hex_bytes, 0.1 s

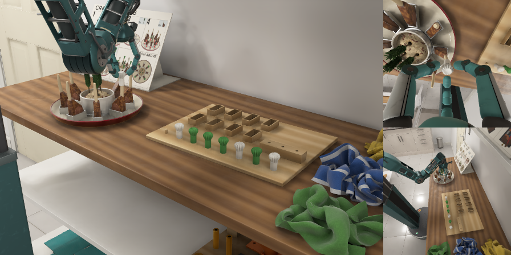R -219 398 1347, 2 100 -5, 57 -5 -82, 33, tips 0 -25 153, 21 12 152, -21 12 152. Base. Camera 1415, 0 40 92, 100 1 0

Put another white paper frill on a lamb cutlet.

813856785800800800BBD800800800800800800800800800800800800
